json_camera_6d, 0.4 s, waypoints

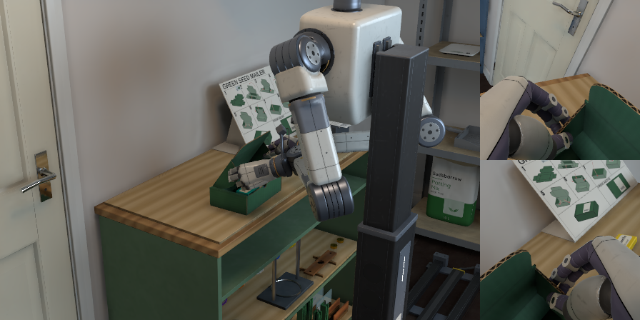R 88 -18 2109, -83 44 34, 14 -44 89, 0, tips 15 39 124, 24 55 126, 7 53 126, -10 43 56, -22 42 51. L -14 49 1951, -52 23 82, 81 -16 56, 1, tips 15 -40 124, 24 -57 126, 7 -53 126, -10 -43 56, -22 -42 51. Base. Camera 903, 0 -93 -38
{"right": {"position": [0.088, -0.018, 2.109], "rotation": [-0.542, -0.785, -0.300, 0.139, -0.435, 0.890], "gripper": 0.000, "thumb": [0.015, 0.039, 0.124], "index": [0.024, 0.055, 0.126], "middle": [0.007, 0.053, 0.126], "ring": [-0.010, 0.043, 0.056], "little": [-0.022, 0.042, 0.051]}, "left": {"position": [-0.014, 0.049, 1.951], "rotation": [-0.265, -0.958, 0.107, 0.814, -0.163, 0.558], "gripper": 0.001, "thumb": [0.015, -0.040, 0.124], "index": [0.024, -0.057, 0.126], "middle": [0.007, -0.053, 0.126], "ring": [-0.010, -0.043, 0.056], "little": [-0.022, -0.042, 0.051]}, "base": [0.000, 0.000, 0.000]}

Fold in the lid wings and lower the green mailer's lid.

{"right": {"position": [0.093, 0.002, 2.116], "rotation": [-0.549, -0.780, -0.300, 0.125, -0.432, 0.893], "gripper": 0.000, "thumb": [0.013, 0.051, 0.120], "index": [0.022, 0.047, 0.123], "middle": [0.006, 0.048, 0.123], "ring": [-0.011, 0.042, 0.056], "little": [-0.021, 0.041, 0.052]}, "left": {"position": [-0.010, 0.069, 1.954], "rotation": [-0.268, -0.956, 0.116, 0.821, -0.164, 0.547], "gripper": 0.000, "thumb": [0.012, -0.051, 0.120], "index": [0.022, -0.050, 0.124], "middle": [0.006, -0.046, 0.123], "ring": [-0.010, -0.043, 0.056], "little": [-0.022, -0.042, 0.051]}, "base": [0.000, 0.000, 0.000]}
